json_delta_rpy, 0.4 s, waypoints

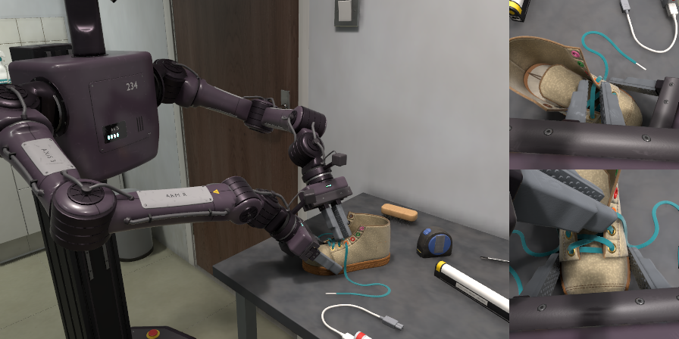R 605 115 23, 57 48 -67, 64 -77 -1, 80. L 629 129 82, 56 -32 -77, -49 -87 0, 14. Base. Camera 888 -677 547, -48 81 -35, 87 50 -3

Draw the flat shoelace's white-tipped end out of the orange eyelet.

{"right": {"position": {"x": 0.0, "y": 0.1, "z": -0.1}, "rotation": {"roll": 0.0, "pitch": 0.0, "yaw": -0.1}, "grip": 0.64}, "left": {"position": {"x": -0.4, "y": 0.3, "z": -0.1}, "grip": 0.00}}
